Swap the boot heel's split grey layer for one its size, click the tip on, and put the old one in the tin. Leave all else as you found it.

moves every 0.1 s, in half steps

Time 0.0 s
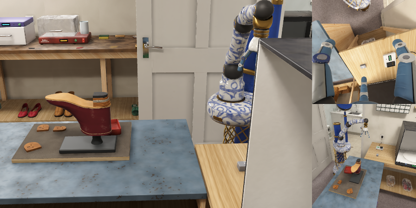C523 R603611602500600501570500428142t500418647i571541647m429541647e604573679

hold
R500496500
R500484500e500486500
R500470500e500468502
R500458502e500456500
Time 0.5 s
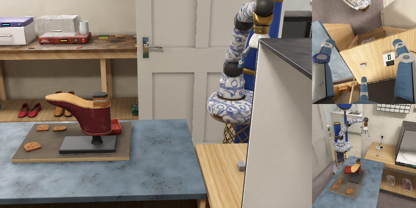C523 R603607602500600501570500428142t500418647i571541647m429541647e604570679

R500448502e501458496
R500448500e501460496
R500450500e499460496
R500458500e500458500
R500458500e500458500
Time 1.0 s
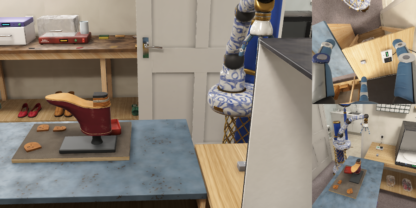C523 R603595602500600501570500428142t500418647i571541647m429541647e604559678

R500458500e500458500
R500458500e500458500
R500460500e500458500
R500460500e500458500
R500460500e500458500
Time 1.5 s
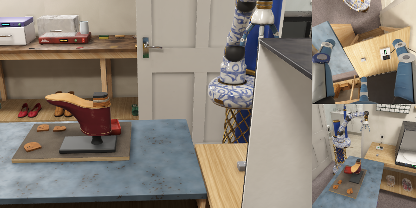C523 R603584602500600501570500428142t500418647i571541647m429541647e604548678

R500462500e500456502
R500472500e501454506
R498486500e501472506
hold
R500498500
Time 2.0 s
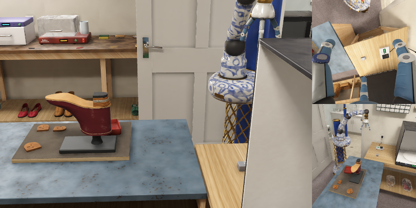C523 R603578602500600501570500428142t500418647i571541647m429541647e604540679

hold
hold
hold
B501498501
B503494504
B506488508
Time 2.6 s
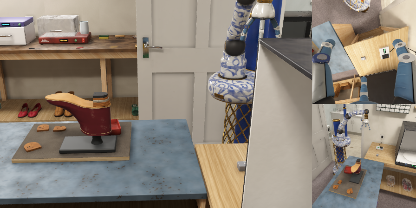C523 R603578602500600501570500429142t500418647i571541647m429541647e603540679

B508483511
B511478515
B513473518
B516468521
B518463524
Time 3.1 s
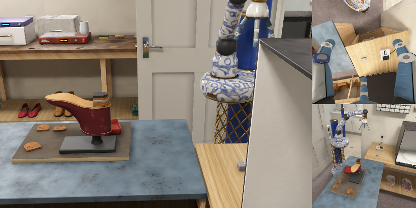C523 R597578606500600501574500433142t500418647i571541647m429541647e594540683

B521459528
B523455531
B526452533
B527448535
B529444537
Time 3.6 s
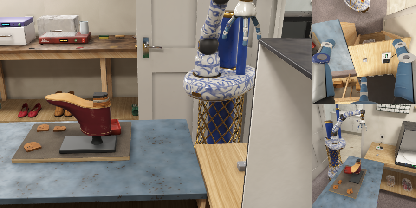C523 R586578612500600501581500441142t500418647i571541647m429541647e574540688

B531441540
B532439542
B533437543
B534435544
B535433545
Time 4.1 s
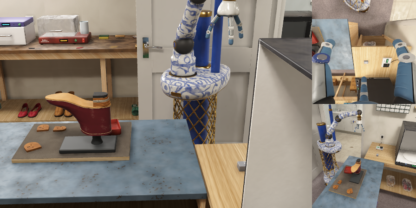C523 R571578619500600501589500454142t500418647i571541647m429541647e547540693

B536432545
B536432546
B536432546
B536432546
B536433545
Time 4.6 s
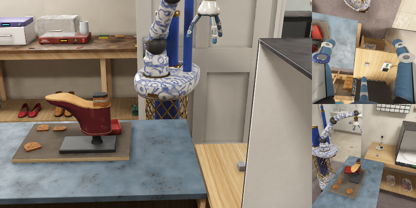C523 R554578624500600501595500468142t500418647i571541647m429541647e516540692

B535434545
B534435544
B533437543
B532440541
B531442539
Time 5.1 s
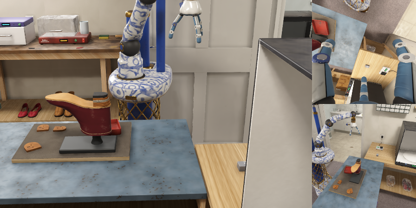C523 R535578625500600501599500484142t500418647i571541647m429541647e488540687

B529445537
B527447535
B525451533
B523455530
B521460527
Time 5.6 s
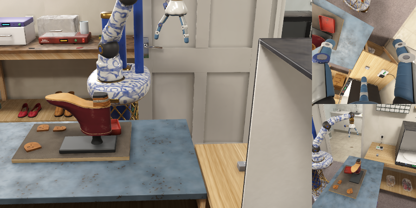C523 R519578624500600501600500498142t500418647i571541647m429541647e466540680

B518464524
B515469521
B513473518
B511478515
B508483511
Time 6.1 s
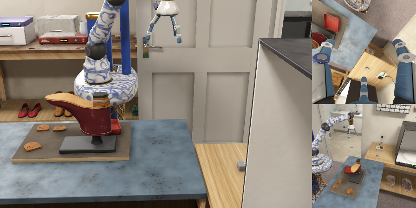C523 R511578623500600501600500505142t500418647i571541647m429541647e454540675

B505489507
B503495504
hold
hold
hold
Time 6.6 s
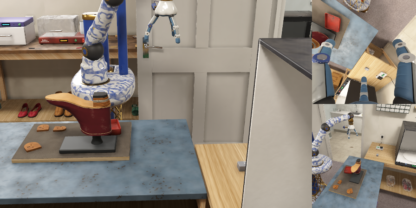C523 R510578623500600501600500507142t500418647i571541647m429541647e452540673

hold
hold
R498500498
R488506489500506500500t500506500i495497500m505497500
R474514478500514500500t500512500i490494500m510494500
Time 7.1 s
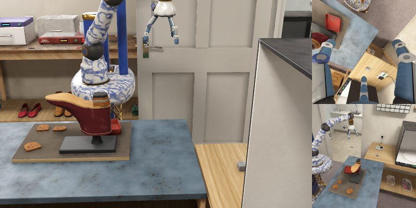C523 R508579621500600501600500504141t500422647i568539647m432539647e451540673

R460522467500524500500t500511500i490494500m510494500
R451528459500534500500t500509499i491495499m509495499
R446530454500542500500t500506500i491495500m509495500
R446530454500548500500t500505500i490495500m510495500
R446530454498554500500t500506500i490494500m510494500
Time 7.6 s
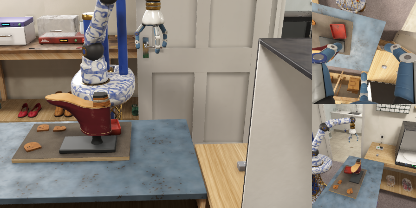C523 R497586612500600501596500473111t500434647i554531647m446531647e445538673

R446530454498558500500t500507500i490494500m510494500
R446530454500560500500t500508500i490494500m510494500
R446530454500562500500t500508500i490494500m510494500
R446530454500564502500t500508500i495497500m505497500
R446530454500566502500t500508500i496498500m504498500
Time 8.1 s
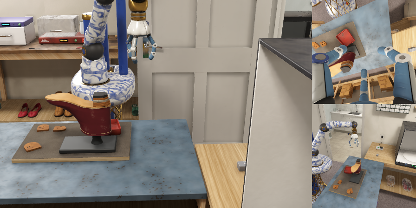C523 R482594600500600501568501427081t500446647i540523647m460523647e442538670

R446530454500566500500t500508500i497498500m503498500
R446530454498566500500t500510500i497498500m503498500
R446530456498564500500t500511498i484491496m516491496
R448530455500564500500t500501500i499499500m501499500
R446530454500562500500t500501500
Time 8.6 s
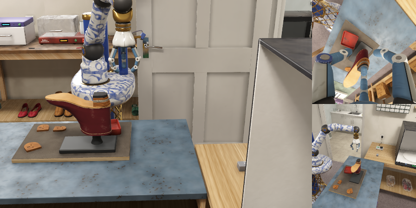C523 R467603587500600501509501400060t500458646i531518646m469518646e441541664

R446530454498558500500t500499501
R446528454498554500500
R446530454500550500500m499501500
R446530454500544500500
R450528457500538500500
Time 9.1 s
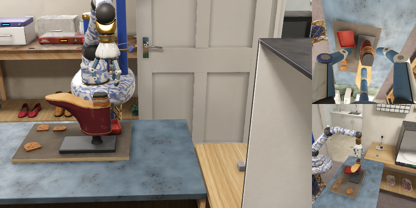C523 R453611575501600501464501407068t500458647i536521647m464521647e439546656

R458524465498526502500
R473518474498516502500
R484508487
R495502497500502500500
hold
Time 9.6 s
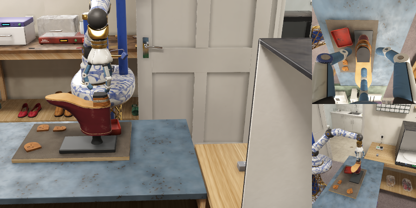C523 R448614570500600500454500411068t500458647i536521647m464521647e438549651

hold
hold
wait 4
R496518501
R493536503
R493540503
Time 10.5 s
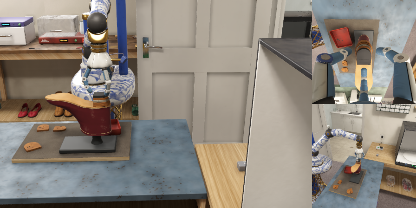C523 R447619570500600500454500411068t500458647i536521647m464521647e438549651

R498532502
R500518500
R500506500
hold
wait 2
Rt500503500i497499500m503498500
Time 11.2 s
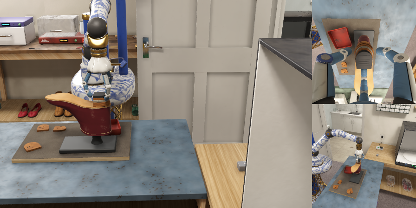C523 R447622571500600500454500411068t500458647i536521647m464521647e439549651

Rt500509500i492496500m508496500
Rt500512500i489494500m511494500
Rt500512500i489494500m511494500
Rt500512500i489494500m499500500
Rt500504498i495497498m508495497
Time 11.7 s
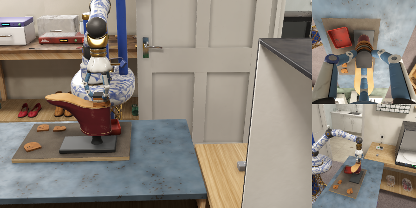C523 R446622571500600500454500411046t500473647i524515648m468518648e438549651

Rt500519490i476486485m530483484
Rt500532480i461476468m547473466
Rt500538475i456474460m551471457
Rt500539473i457475459m551471455
Rt500538474m550471456
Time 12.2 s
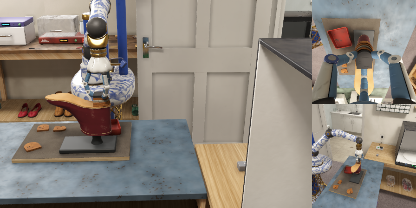C523 R446622571500600500454500411040t500475644i522514645m472517646e438549651

Rt500537475i457474459
hold
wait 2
R502498500
R502496500
hold
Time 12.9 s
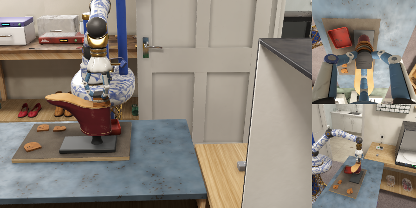C523 R446622571500600500454500411040t500475644i522515645m471516646e438549651

R502494500
R500494500
R498494500
R500494500
R500492500
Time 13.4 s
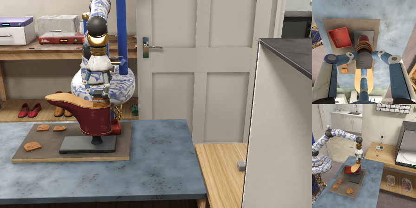C523 R447620571500600500454500411040t500475644i522515645m471516646e438549651

R500490500
R500490500
R500492500
R500494500i457472459m551472456
hold
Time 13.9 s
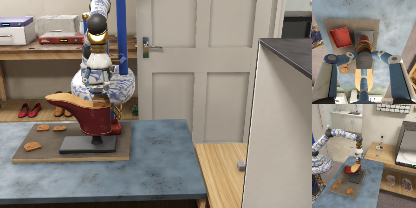C523 R447618570500600500454500411040t500475644i522515645m471516646e438549651

hold
hold
R497492504t500533480i461474466m547474464
R494484511t500528485i465476474m542477472e503490513
R483488533500498500500t500523489i471480481m536481479
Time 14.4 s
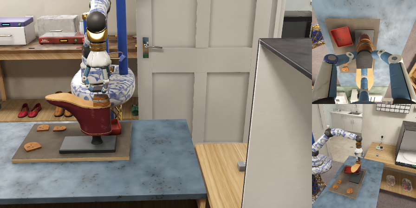C523 R446616572500600500454500411041t500474645i523514645m472517646e438548652

R475496554500496500500t500517493i477484487m529484486
R460510575500492500500t500514494i480487489m525486488
R450524584500488500500t500513495i481489491m522487490
R445548579500484500500t500512495i482491492m520488491
R446568564502484500500t500512496i483492493m518489493
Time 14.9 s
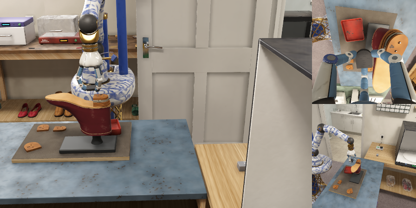C523 R436622589501600499462499408042t500473645i525512645m473517646e432536668

R450588547502482502500t500511496i484493493m517489493
R454598533502482502500
R458602524502482500500i485494494m516490494
R459604518500482500500
R462606517500484500500t500511496
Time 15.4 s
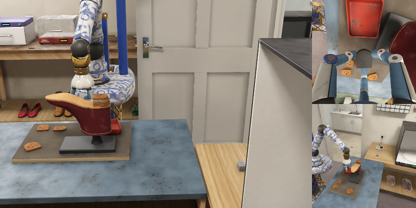C523 R423650599500600500479500402043t500472645i524513645m472517646e429537665

R462604517500486500500i486493494m516490494
R466596515500488500500
R469584514498490500500
R479564512498494500500
R488546508
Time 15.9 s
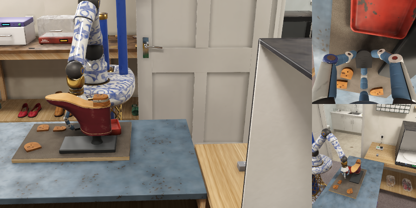C523 R415672602500600500487500401043t500472645i524513645m472516646e426545653

R495530503
R498520500
R500510500
R500504500
Ri486494495m515491495
hold
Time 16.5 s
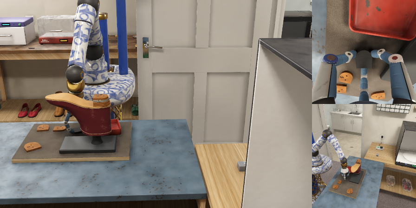C523 R415675603500600500487500401043t500472646i524513646m472516646e426547650

Rt500508497i489496496m511493496
R500502500t500503499i496498499m504497499
R500500500t500499500i501500500m499500500
Rt500499500m499501500
Rt500498500i501501500m499501500
R500498500t500498500i502501500m498501500
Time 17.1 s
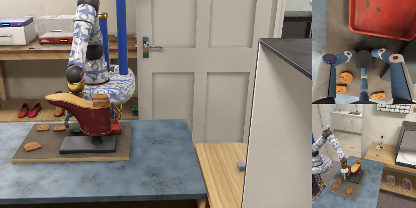C523 R415675603500600500487500401047t500469646i526514646m471517646e426547650

R500492500t500494500i506504500m495503500
R500478500t500493500i507505500m494504500
R502460498t500494501m496502501
R511438494500502500500i503503501m499500501
R520420492500506500500
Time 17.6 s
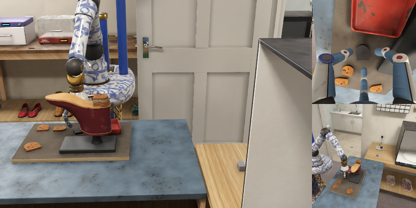C523 R416665602500600500486500401062t500462647i534519646m466520647e426543655

R527406487500510500500t500499500
R531402486502514500500
R536398483502516500500
R539398481500516500500
R539400479500516500500
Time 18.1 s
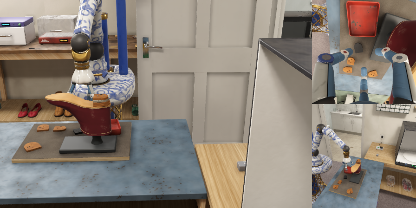C523 R425639598500600499474500403062t500461647i534519647m466519647e429536668

R541402478500518500500e514492521
R545408468502518500500
R550416457502516500500
R551436439500516500500
R552458425500514500500
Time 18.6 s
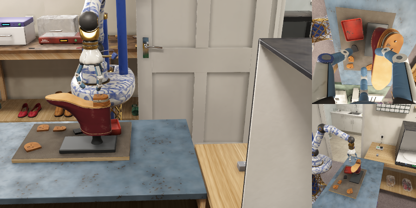C523 R437618586500600500460500409062t500461647i534519647m466519647e433537667

R549480418500512500500
R543496421500510498500
R529506439
R519508459498504500500
R510504480498502500500
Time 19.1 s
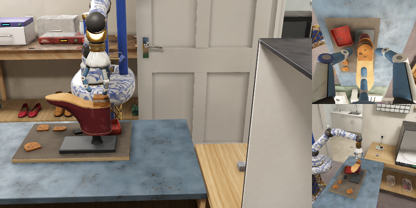C523 R446617571500600500454500411062t500461647i534519647m466519647e439548652

R504502493
hold
hold
hold
R500514500
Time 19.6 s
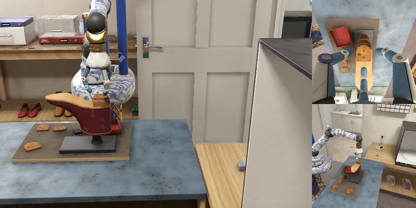C523 R446617570500600500454500411062t500461647i534519647m466519647e439549651

R502530500
R502534500
R500526500
R500514500
hold
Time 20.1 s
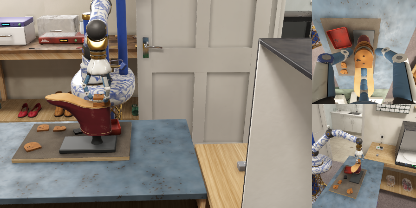C523 R446624570500600500454500411062t500461647i534519647m466519647e439550651

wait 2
Rt500503500i497499500m503499500
Rt500508500i492496500m508496500
Rt500512500i489494500m511494500
Rt500503500i499499499m502499499
Rt500504498i492495496m510494496
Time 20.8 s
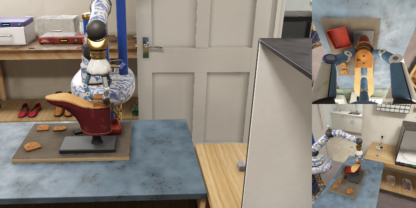C523 R446624570500600500454500411049t500469647i527516647m470517648e439549651

Rt500516492i478487488m525486487
Rt500527486i467481479m537479477
Rt500527487i467481480m537479477
hold
Rt500525488
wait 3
R502496500
R502494500
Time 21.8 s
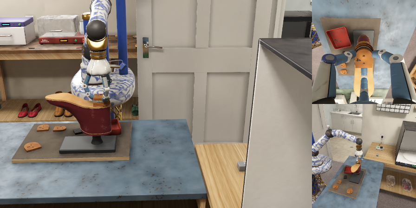C523 R446624570500600500454500411044t500471645i525514645m473516645e439549651

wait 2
R502492500
Ri468482480m535478478
R502490500
R502488500
R502486500
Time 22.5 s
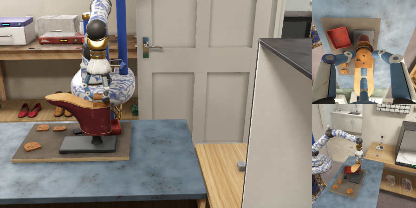C523 R446623570500600500454500411044t500471645i524515645m472516645e439550651

R502480502
R502472502
R508468502
R518470502
R543484501
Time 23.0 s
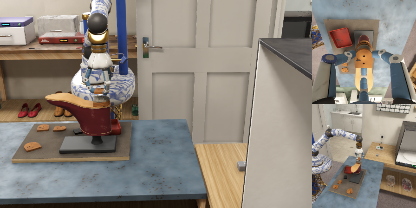C523 R448617571500600500454500411044t500471645i524515645m472515645e439549652

R569496502
R589518504
R595544505i469480480m536480479
R587570506
R574586507
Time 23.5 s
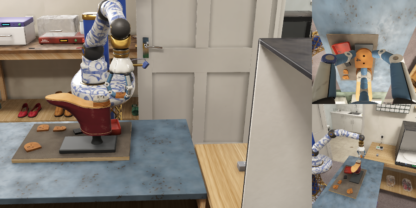C523 R469625571500600500454500411044t500471645i525514645m473516645e448555650

R564598507
R558602506
R553604503
R551604502e540550486
R550604504i467482479m534479479
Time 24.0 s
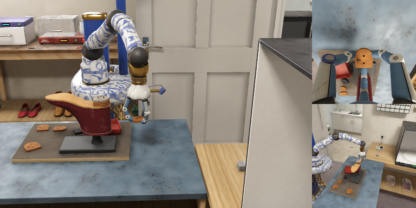C523 R484652573500600500454500411044t500471645i525514645m473516645e458566646

R550602504
R547594501
R541584500
R531564500
R518546502
